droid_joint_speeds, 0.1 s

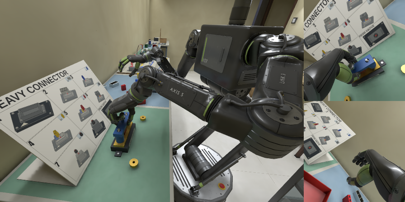R joints 3 25 4 138 -164 67 -172, 472 -261 164, 59 -4 -81, 81 13 58, 51, tips 15 14 124, 21 80 126, 4 80 125, -12 81 122, -27 83 110. L joints 70 40 -75 104 49 -65 44, 536 103 88, 3 -1 -100, -92 38 -3, 26, tips 15 -27 124, 23 -68 125, 6 -68 125, -10 -40 63, -21 -39 57. Torso joints 388. Base. Camera 552 530 427, -26 -82 -51, -96 28 2

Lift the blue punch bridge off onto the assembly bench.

[0.00, 0.00, 0.00, 0.00, 0.00, 0.00, 0.00, 0.46, 0.000, 0.000, 0.000, 0.000, 0.000, 0.000, 0.000, 0.000, 0.000, 0.000, 0.000, 0.000, 0.000, 0.000, 0.000, 0.26, 0.00, 0.11, 0.05, 0.28, -0.23, -0.06, 0.88, 0.000, 0.000, 0.000, 0.000, 0.000, 0.000, 0.000, 0.000, 0.000, 0.001, 0.001, -0.015, -0.006, 0.010, -0.008, 0.001, 0.000, 0.000, 0.00]
